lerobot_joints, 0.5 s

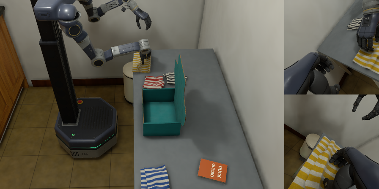R joints -30 29 22 70 26 -87 -74, 478 28 816, 1 2 -100, 8 100 3, 46, tips 15 19 124, 21 79 125, 4 81 125, -13 81 121, -27 82 109. L joints 74 36 -67 106 54 -75 -21, 482 253 943, 12 -7 -99, -86 49 -14, 42, tips 15 -18 124, 21 -76 125, 4 -76 125, -13 -76 122, -28 -78 110. Torso joints 611. Base. Camera 455 -1609 2044, 1 72 -69, 100 -1 0
{"right_j1.pos": -30.5, "right_j2.pos": 29.3, "right_j3.pos": 22.1, "right_j4.pos": 70.4, "right_j5.pos": 26.4, "right_j6.pos": -87.0, "right_j7.pos": -74.4, "right_grip.pos": 48, "right_thumb_x.pos": 15.0, "right_thumb_y.pos": 19.3, "right_thumb_z.pos": 123.7, "right_index_x.pos": 21.0, "right_index_y.pos": 78.5, "right_index_z.pos": 124.9, "right_middle_x.pos": 3.6, "right_middle_y.pos": 81.4, "right_middle_z.pos": 124.6, "right_ring_x.pos": -12.8, "right_ring_y.pos": 80.7, "right_ring_z.pos": 121.5, "right_little_x.pos": -27.4, "right_little_y.pos": 81.9, "right_little_z.pos": 109.3, "left_j1.pos": 74.1, "left_j2.pos": 35.8, "left_j3.pos": -66.7, "left_j4.pos": 106.4, "left_j5.pos": 53.6, "left_j6.pos": -74.9, "left_j7.pos": -21.1, "left_grip.pos": 44, "left_thumb_x.pos": 15.0, "left_thumb_y.pos": -18.2, "left_thumb_z.pos": 124.0, "left_index_x.pos": 20.7, "left_index_y.pos": -75.7, "left_index_z.pos": 125.1, "left_middle_x.pos": 3.7, "left_middle_y.pos": -75.6, "left_middle_z.pos": 125.0, "left_ring_x.pos": -12.5, "left_ring_y.pos": -75.9, "left_ring_z.pos": 121.7, "left_little_x.pos": -27.7, "left_little_y.pos": -77.8, "left_little_z.pos": 109.7, "t1.pos": 611.1, "forward.pos": 0.0, "left.pos": 0.0, "turn_left.pos": 0.0}

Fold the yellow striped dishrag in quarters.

{"right_j1.pos": -30.4, "right_j2.pos": 29.1, "right_j3.pos": 22.3, "right_j4.pos": 69.7, "right_j5.pos": 26.8, "right_j6.pos": -86.4, "right_j7.pos": -75.0, "right_grip.pos": 26, "right_thumb_x.pos": 15.6, "right_thumb_y.pos": 29.5, "right_thumb_z.pos": 122.7, "right_index_x.pos": 21.0, "right_index_y.pos": 69.1, "right_index_z.pos": 124.7, "right_middle_x.pos": 3.7, "right_middle_y.pos": 71.6, "right_middle_z.pos": 124.3, "right_ring_x.pos": -12.8, "right_ring_y.pos": 68.1, "right_ring_z.pos": 121.5, "right_little_x.pos": -27.7, "right_little_y.pos": 70.2, "right_little_z.pos": 109.2, "left_j1.pos": 74.0, "left_j2.pos": 35.9, "left_j3.pos": -66.7, "left_j4.pos": 106.4, "left_j5.pos": 53.6, "left_j6.pos": -74.9, "left_j7.pos": -21.0, "left_grip.pos": 44, "left_thumb_x.pos": 15.1, "left_thumb_y.pos": -18.0, "left_thumb_z.pos": 124.0, "left_index_x.pos": 20.7, "left_index_y.pos": -75.8, "left_index_z.pos": 125.1, "left_middle_x.pos": 3.7, "left_middle_y.pos": -75.7, "left_middle_z.pos": 125.0, "left_ring_x.pos": -12.5, "left_ring_y.pos": -75.7, "left_ring_z.pos": 121.7, "left_little_x.pos": -27.8, "left_little_y.pos": -78.0, "left_little_z.pos": 109.7, "t1.pos": 610.9, "forward.pos": -0.2, "left.pos": 0.1, "turn_left.pos": 0.0}
